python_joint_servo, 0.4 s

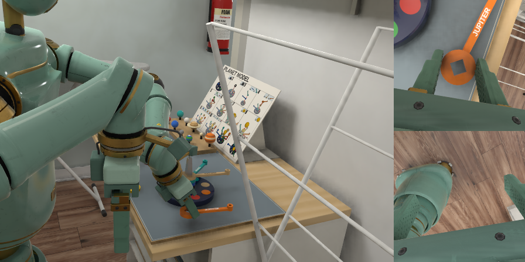R joints 139 88 -109 134 149 -128 93, 338 -367 245, 0 0 -100, 0 -100 0, 110. L joints 89 -2 -102 89 89 -113 -24, 496 -44 54, 45 19 -87, 39 -92 1, 42. Torso joints 252. Base. Camera 353 -890 601, 16 92 -36, 99 -15 7
right.servo_j([2.422, 1.543, -1.902, 2.343, 2.607, -2.234, 1.621])
right.gripper.move(0.110)
left.servo_j([1.556, -0.041, -1.778, 1.557, 1.547, -1.973, -0.415])
left.gripper.move(0.042)
torso.move(0.252)
base.move(0.000, 0.000, 0.000)

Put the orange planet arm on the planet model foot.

right.servo_j([2.424, 1.543, -1.901, 2.343, 2.610, -2.236, 1.623])
left.servo_j([1.687, 0.234, -1.637, 1.888, 1.640, -2.013, -0.654])
left.gripper.move(0.032)
